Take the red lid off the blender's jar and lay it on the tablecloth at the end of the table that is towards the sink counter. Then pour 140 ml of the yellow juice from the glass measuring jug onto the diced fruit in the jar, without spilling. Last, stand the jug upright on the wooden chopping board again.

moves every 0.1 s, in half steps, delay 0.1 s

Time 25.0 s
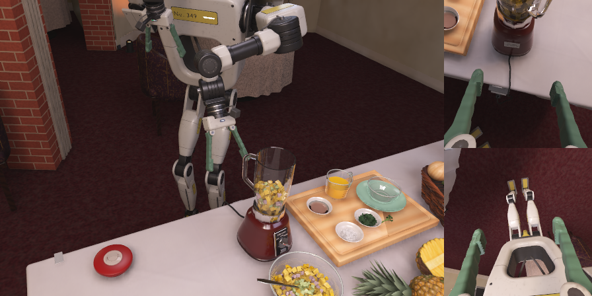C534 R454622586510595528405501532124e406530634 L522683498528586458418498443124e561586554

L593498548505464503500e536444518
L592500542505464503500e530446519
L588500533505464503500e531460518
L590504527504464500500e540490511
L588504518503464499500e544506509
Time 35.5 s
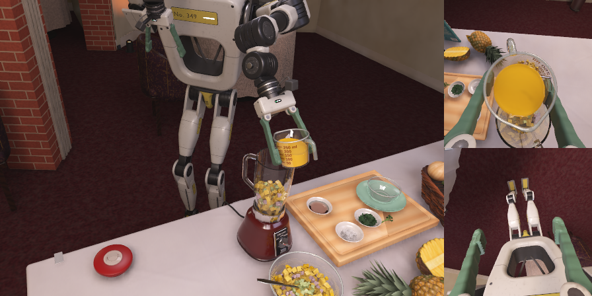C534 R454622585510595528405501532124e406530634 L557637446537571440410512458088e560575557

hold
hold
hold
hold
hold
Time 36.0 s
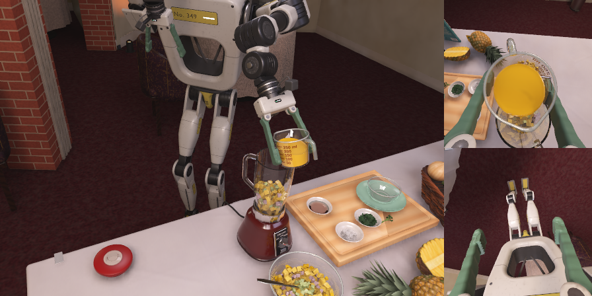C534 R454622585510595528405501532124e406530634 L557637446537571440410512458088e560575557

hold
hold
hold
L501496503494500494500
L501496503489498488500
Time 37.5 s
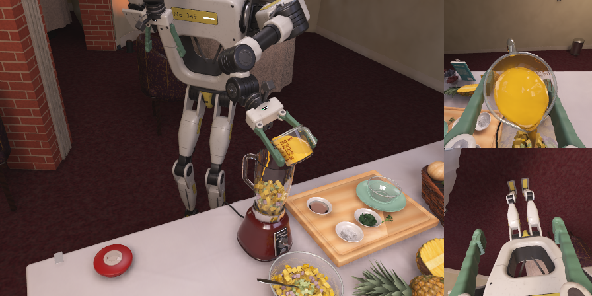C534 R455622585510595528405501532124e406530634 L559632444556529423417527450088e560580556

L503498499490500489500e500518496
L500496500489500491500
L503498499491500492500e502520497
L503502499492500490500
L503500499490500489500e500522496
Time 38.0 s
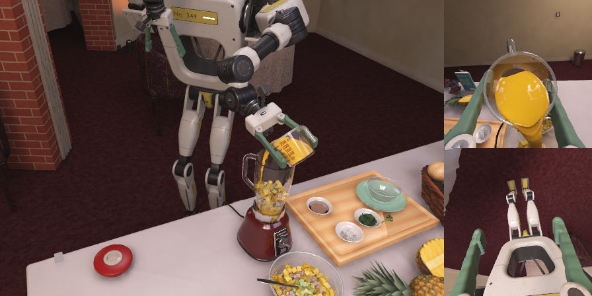C534 R455622585510595528405501532124e406530634 L560632444558515420420530448088e560585554

L500498500490500489500
L500490500491500492500
L500482500491500492500e503512499
L500482500490500489500e508516498
L502484501490500489500e504514498
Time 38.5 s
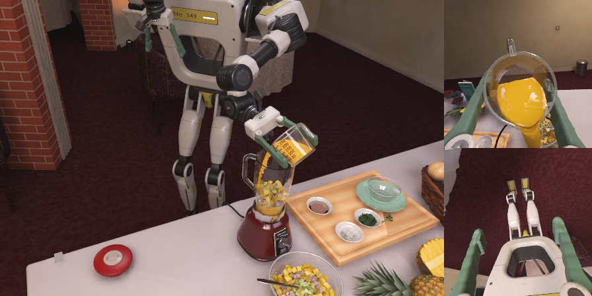C534 R454622586510595528405501532124e406530634 L560629444559503420424533445088e560590554

L499484502489500491500e504510498
L496482502489500491500e503510499
L496484502492500490500e503510499
L497484505492500490500
L497486505490500489500
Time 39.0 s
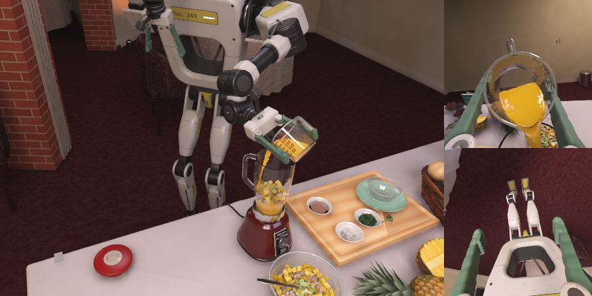C534 R454622585510595528405501532124e406530634 L560625444559490420427535442088e560593553

L495484504489502491500
L494490506
L492500509500500500500e512512500
L490526512509498508500e520522499
L490548512517500518500
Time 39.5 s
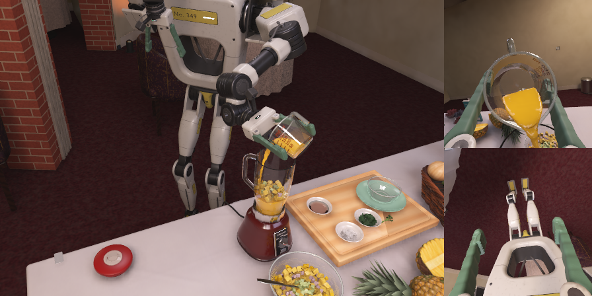C534 R454622586510595528405501532124e406530634 L557628447559492420426535442088e562597553

L493536507523500524500
L495514504524500525500
L495504504524500525500
L499504502521500523500
L503504499517500518500
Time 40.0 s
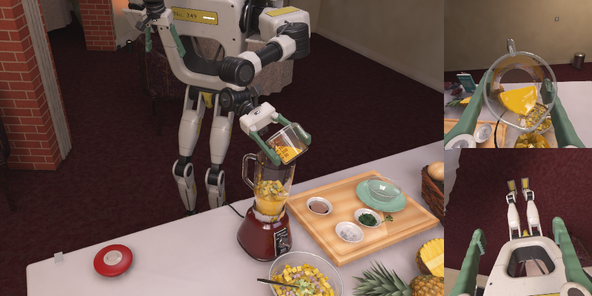C534 R454622586510595528405501532124e406530634 L556632447558520421419529449088e566594554

L504504498515500514500
hold
L500496500501500503500
hold
hold
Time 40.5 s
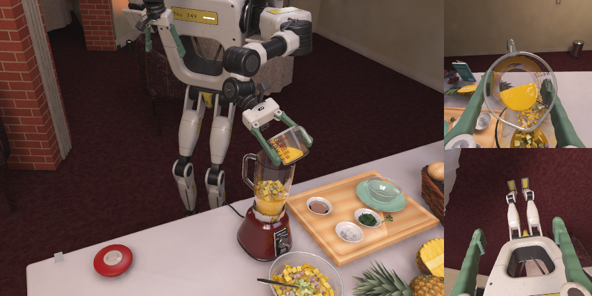C534 R454622585510595528405501532124e406530634 L557633447556529422417527451088e567593554

hold
hold
hold
hold
hold
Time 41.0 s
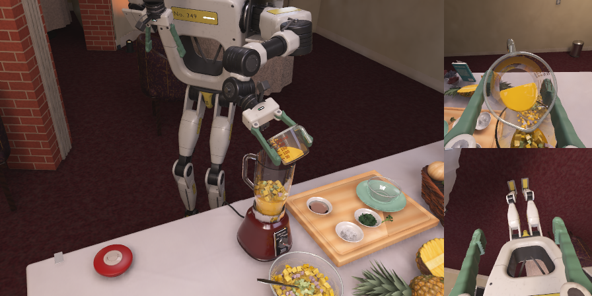C534 R454622585510595528405501532124e406530634 L557633447556529422417527451088e567593554

hold
hold
hold
hold
hold
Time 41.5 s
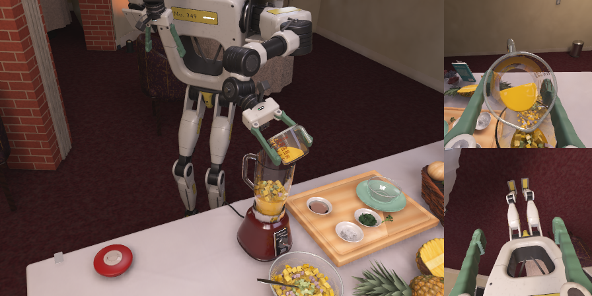C534 R454622585510595528405501532124e406530634 L557633447556529422417527451088e567593554

hold
hold
L501498498502500504500
L506500494507500507500
L512498489515500514500
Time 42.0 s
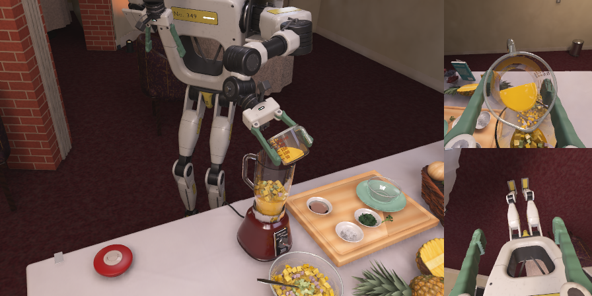C534 R454622585510595528405501532124e406530634 L557633446555533423417526451088e568592554

L516500486519500519500
L520498484521500523500
L521500482523500527500
L522498488523500527500
L526500500522498526500
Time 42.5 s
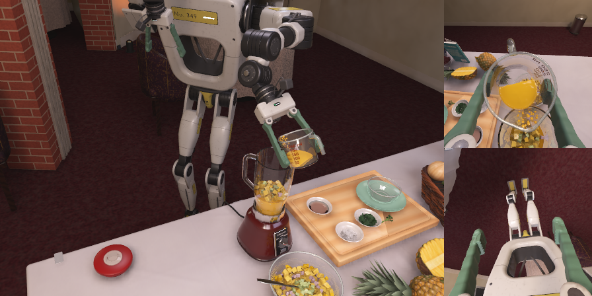C534 R454622585510595528405501532124e406530634 L563634442545560434412517455088e567587555

L535500534518490521500
L542502565514484516500
L537502561508484510500
L524500544504488505500e524480511
L515500536503490502500e515460514
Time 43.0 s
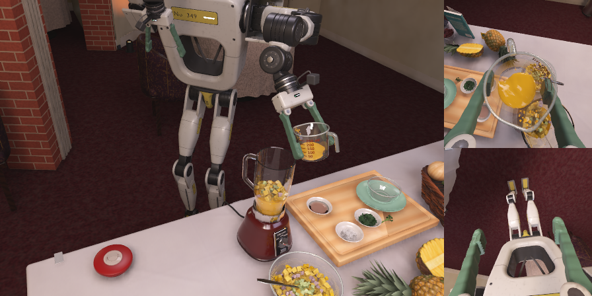C534 R455622586510595528405501532124e406530634 L572635454542572445415509447088e574584557

L513500535503492502500e515458514
L515500536502492504500e517466514
L523504546504488505500e519460519
L536506563505484508500e528446527
L545512581506478509500e538448534
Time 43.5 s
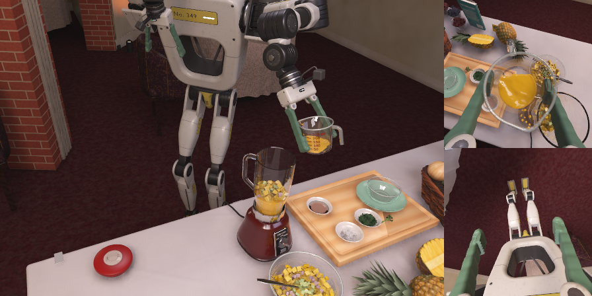C534 R454622585510595528405501532124e406530634 L578636466545575451421507439088e581572563

L548522588506474509500e536454533
L551534587506470509500e532466528
Re502498501 L549544579505466510500e525482521
L548556569504464509500e519496512
L545566560505464508500e518514502
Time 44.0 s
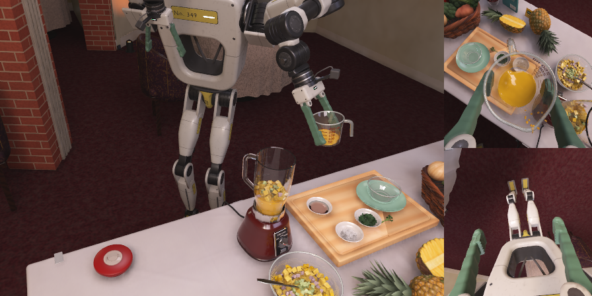C534 R454622586510595529405501532124e406530634 L594649490550581470445503417088e590565570

L541564548502466508500e515522498
L538572541501466506500
L536576537500466504500
L536580533500464504500
L535580530498464506500
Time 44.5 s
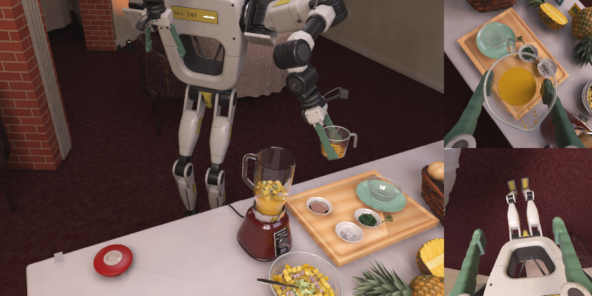C534 R454622586510595528405501532124e406529634 L603668500552584486473501404088e593575567

L534582529498466506500
L534580529500466504500
L534580529500464504500e496544488
L532580528498466506500
L530580527500468504500
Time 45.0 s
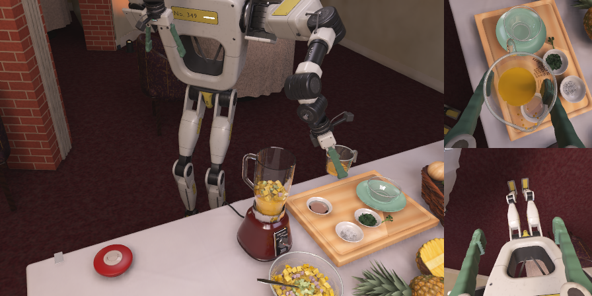C534 R454622585510595528405501532124e406530634 L614694508549587505510500401088e593589563

L528576523500472504500
L520574517500480504500
L510566511499488502500
L502556504
L499546502
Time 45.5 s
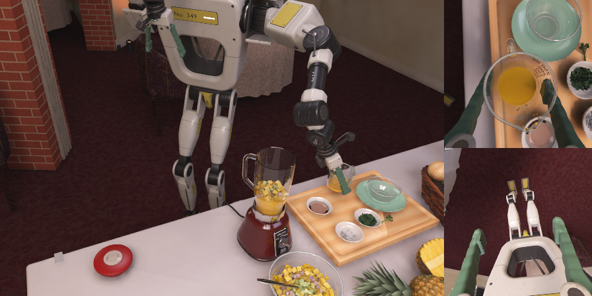C534 R455622585510595528405500532124e406530634 L618712511546588512524500403088e591603561

L498530499
L500516500
L500506500
hold
hold
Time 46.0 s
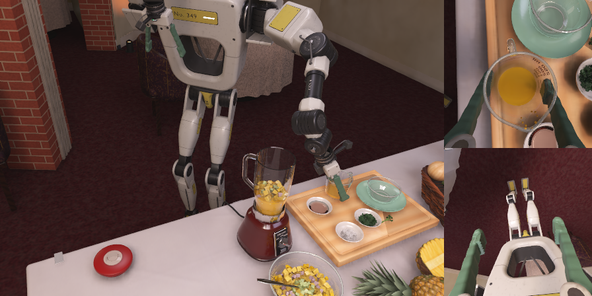C534 R454622586510595528405501532124e406530634 L618717511546588511524500403088e590606561

hold
L499502502500500500536
hold
hold
hold
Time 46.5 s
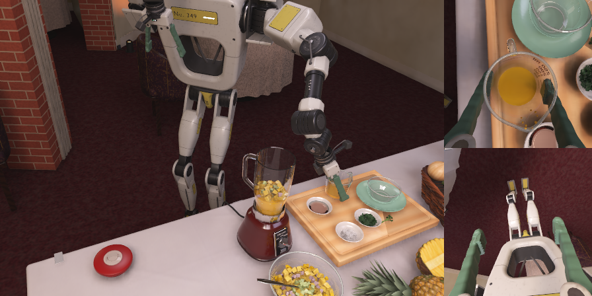C534 R454622586510595528405501532124e406530634 L618717512546588511524500403105e590606561

hold
hold
hold
hold
L500496500
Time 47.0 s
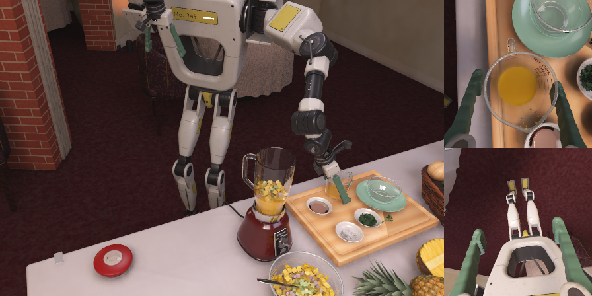C534 R454622586510595528405501532124e406530634 L618717512546588511524500403124e590606561

L497488498
L491474496
L480450494
L469430492
L463416491
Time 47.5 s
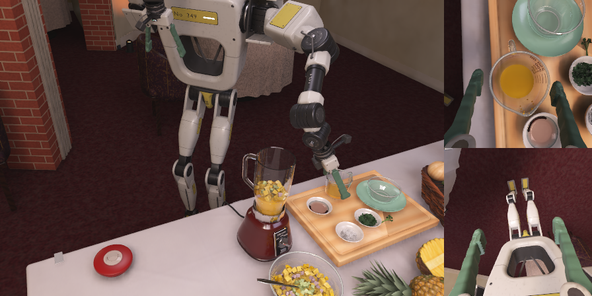C534 R455622586510595528405501532124e406530634 L614707510546588511523499403124e590600561

L462412492
L465418492e482448498
L471428493e473444497
L479448496e476458497
L488470497e484474499
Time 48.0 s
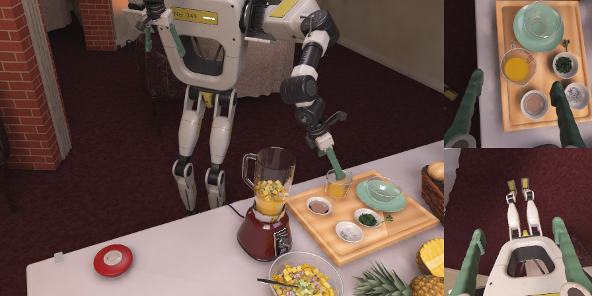C534 R454622586510595528405501532124e406530634 L605686508546588510523499403124e587586561

L496490500
hold
hold
hold
hold
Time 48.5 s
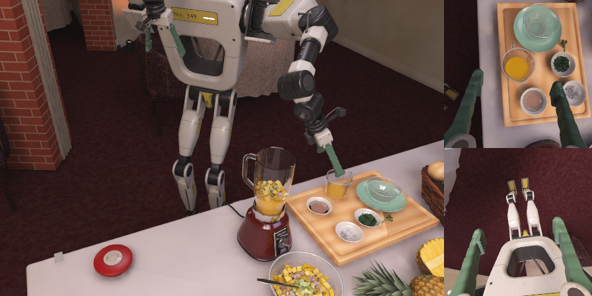C534 R454622586510595528405501532124e406530634 L604684508546588511524500403124e585585561

hold
L498500499
hold
hold
hold
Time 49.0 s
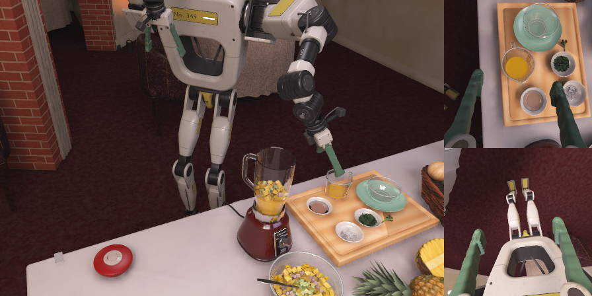C534 R454622586510595528405501532124e406530634 L604684508546588511524500403124e585585561

hold
hold
hold
hold
hold
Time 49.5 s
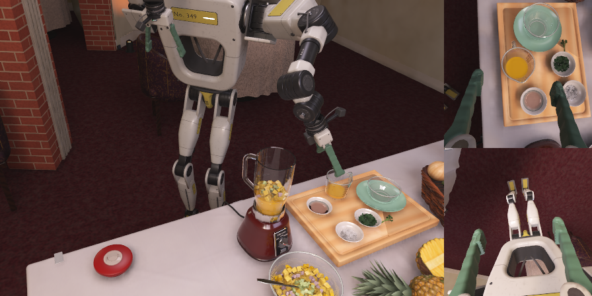C534 R454622586510595528405501532124e406530634 L604684508546588511524500403124e585585561

hold
hold
hold
hold
hold
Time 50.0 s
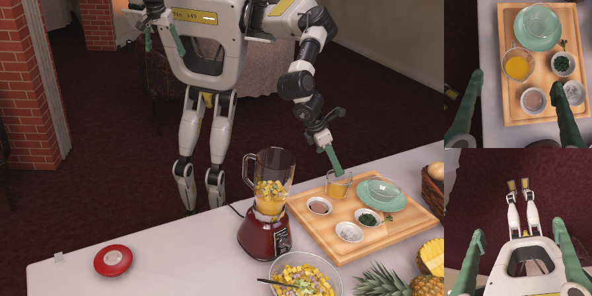C534 R454622586510595528405501532124e406530634 L604684508546588511524500403124e585585561

hold
hold
hold
hold
hold
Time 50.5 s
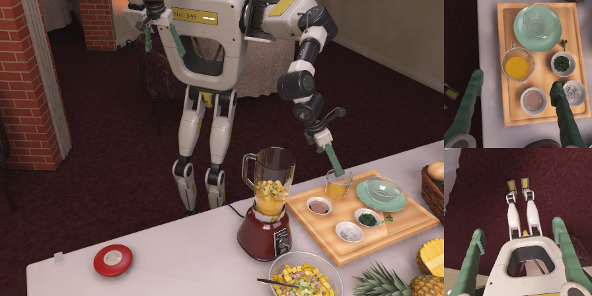C534 R454622586510595528405501532124e406530634 L604684508546588511524500403124e585585561

done
